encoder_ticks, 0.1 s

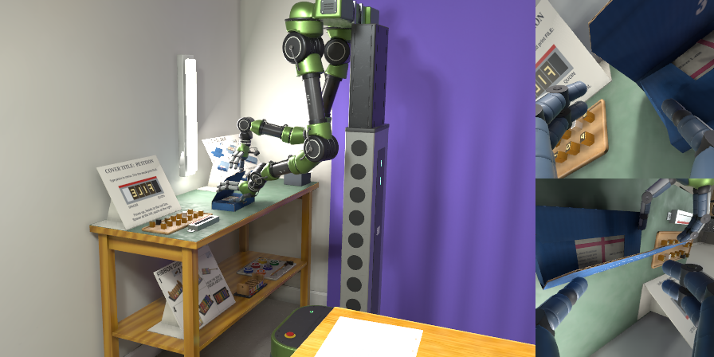R joints -5 9 92 2 -96 -92, 526 -85 150, -1 67 -75, -15 74 66, 80, tips 0 -49 146, 12 47 147, -12 48 147. L joints -20 -20 92 29 -28 26, 482 94 78, 95 -1 -30, -22 -71 -67, 80, tips 0 49 146, 12 -48 147, -12 -48 147. Torso joints 718. Base. Camera -692 2249 618, 40 -90 -19, -91 -41 1
1990,2149,3094,2067,961,1003,80,0,-49,146,12,47,147,-12,48,147,1817,1815,3100,2381,1729,2349,80,0,49,146,12,-48,147,-12,-48,147,718,0,0,2048

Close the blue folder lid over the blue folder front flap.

1948,2098,3081,2080,1148,890,79,0,-49,146,12,48,147,-12,48,147,1813,1818,3092,2372,1731,2357,92,0,62,144,12,-48,147,-12,-48,147,718,0,0,2048
